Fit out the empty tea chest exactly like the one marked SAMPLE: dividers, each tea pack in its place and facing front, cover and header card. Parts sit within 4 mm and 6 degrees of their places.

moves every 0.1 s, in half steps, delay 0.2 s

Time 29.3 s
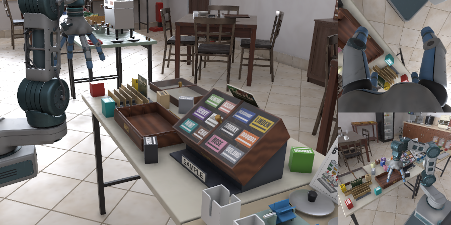C522 R414575576500600500442500581160t500407658i593500658m500593658r407500658e409519510

hold
R500496500
R500484500e500484500
R500468500e502466502
R502452500e496454499
R500444500e487452494
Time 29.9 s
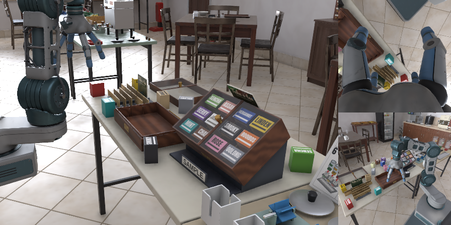C522 R414573577500600500442500581160t500407658i593500658m500593658r407500658e409518509

R498444500e489452494
R500448500e496456499
R502450500e500456500
R500454500e502456502
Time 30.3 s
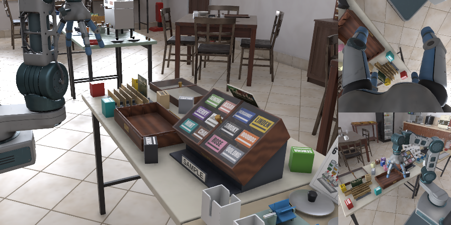C522 R414561576500600500441500581160t500407658i593500658m500593658r407500658e407507509

R498456500e505456503
R500462500e513458506
R500476500e516472507
hold
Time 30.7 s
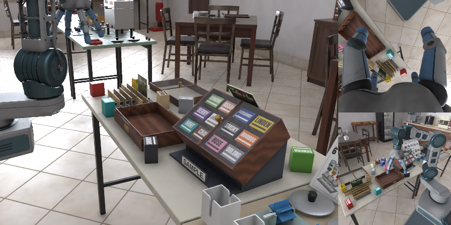C522 R414552577500600500442500581160t500407658i593500658m500593658r407500658e407497509

hold
R500502500
hold
hold
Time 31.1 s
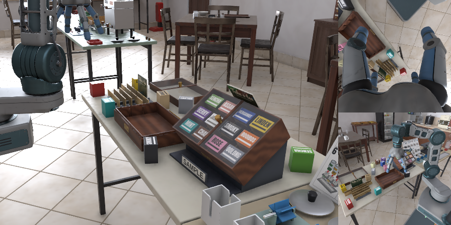C522 R414550577500600500442500581160t500407658i593500658m500593658r407500658e409494510

Ri501500499r499500499
Ri508500496r492500496
Ri518500491r482500491
Ri526500484r474500484
Ri519500487r481500487
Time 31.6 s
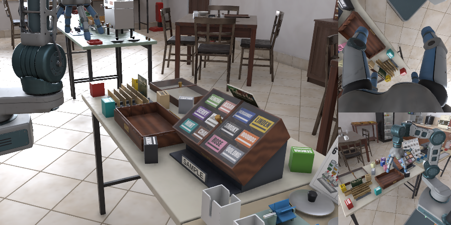C522 R414550576500600500442500581160t500407658i595500657m500593658r405500657e409494510

Ri514500489r486500489
Ri508500494r492500494
Ri504500497r496500497
Ri502500498r498500498
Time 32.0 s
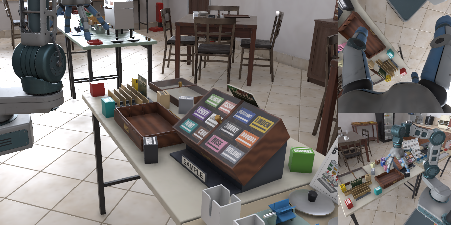C522 R414550576500600500442500581160t500407658i619500642m500593658r381500642e409494510

Rt500509500m500491500
R500498500t500512500m500488500
R500496500t500511500m500489500
Rt500511499m500490499
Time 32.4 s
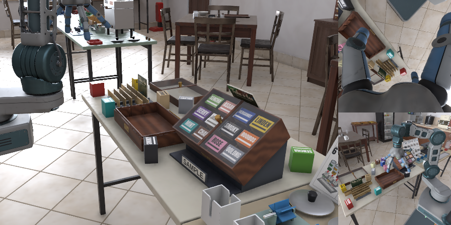C522 R414550576500600500442500581157t500412658i624500638m500589658r376500638e409494510

Rt500511500m500489500
Rt500511500m500489500
Rt500512500m500489500
Rt500511500m500489500
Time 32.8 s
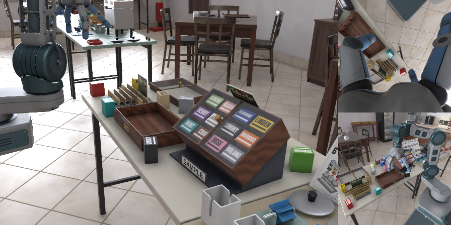C522 R414549576500600500442500581129t500427658i624500638m500575658r376500638e408493509

Rt500511500m500489500
Rt500512500m500489500 B500500496
Rt500512500m500489500 B500500485
Rt500512500m500488500 B500500468
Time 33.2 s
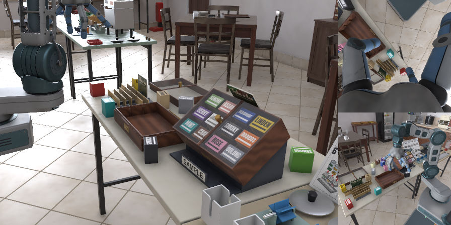C522 R414549576500600500442500581105t500439658i624500638m500563658r376500638e408493509

R502500498t500512500m500488500 B500500453
R504500497t500512500m500488500 B500500442
Rt500513500m500487500 B500500435
Rt500513500m500487500 B500500432
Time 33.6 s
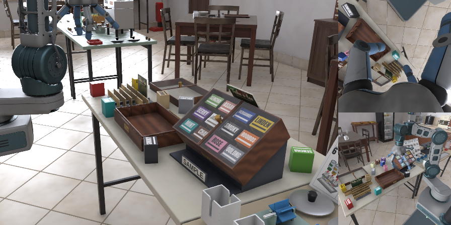C522 R424549569500600500451500587072t500457658i624500638m500548658r376500638e410493505

Rt500513500m500487500 B500500434
Rt500506500m500487500 B500500439
Rt500506500m500488500 B500500449
Rt500505498i499500501m500493497r501500501 B500500462
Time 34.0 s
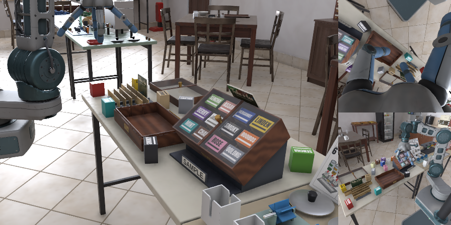C522 R440549553500600500470500595041t500473658i624500638m500533658r376500638e412493492

Rt500516494i497500503m500482491r503500503 B500500477
R498498502t500505498i499500501m500492497r501500501 B501500493
Rt500509496i497500503m500483493r503500503 B508500504
R498500502t500494503i502500499m500507504r498500499 B520500511
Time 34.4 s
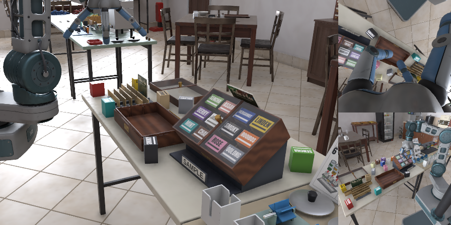C522 R447549543500600500480500598015t500484654i622500639m500518653r378500639e413493485

Rt500493503m500509505 B531500516
B541501521
B550501526
B557502527
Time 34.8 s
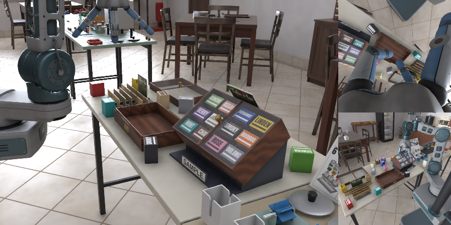C522 R454549549500600500476500597021t500480657i624500639m500520656r376500639e420493488

B561502529
B563502529
B562502529
B559502528
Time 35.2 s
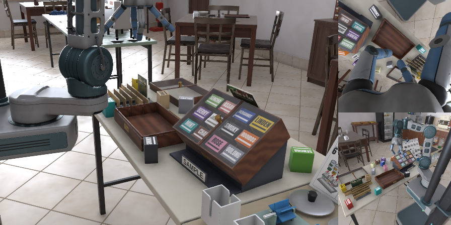C522 R471549562500600500469500595025t500478657i624500638m500522657r376500638e444493500

B554501525
B547501521
B538501518
B527500513
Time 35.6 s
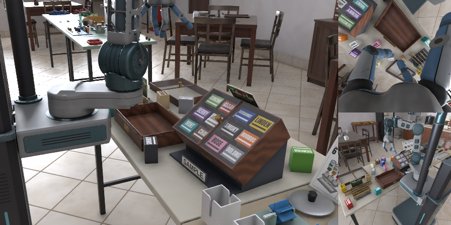C522 R491549581500600500460500592025t500478657i624500638m500522657r376500638e468493515

B514500505
hold
hold
hold
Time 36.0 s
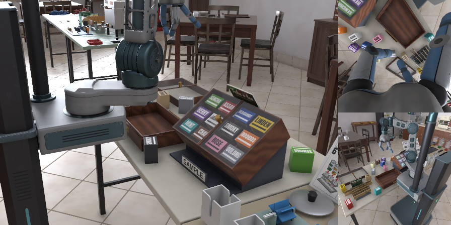C522 R498550587500600500457500590025t500478657i624500638m500522657r376500638e478493522

hold
hold
hold
hold
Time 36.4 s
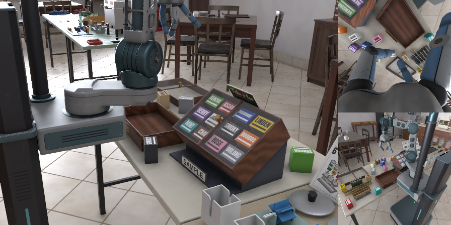C522 R497549587500600500457500590025t500478657i624500638m500522657r376500638e478493522

Re499500492
hold
Re497500484
hold
